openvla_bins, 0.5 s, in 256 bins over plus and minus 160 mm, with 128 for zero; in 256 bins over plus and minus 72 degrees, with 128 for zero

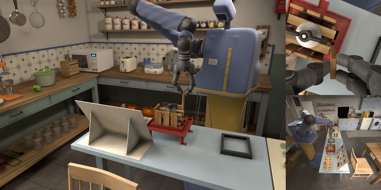R 232 -22 1193, 4 94 33, 99 1 -15, 3, tips 0 -14 176, 15 12 178, -15 12 178. Base. Camera 1520, -3 -94 -33

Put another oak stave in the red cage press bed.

127 184 145 129 151 135 0 128 128 128 128 128 128 128 128 128 128 128 128
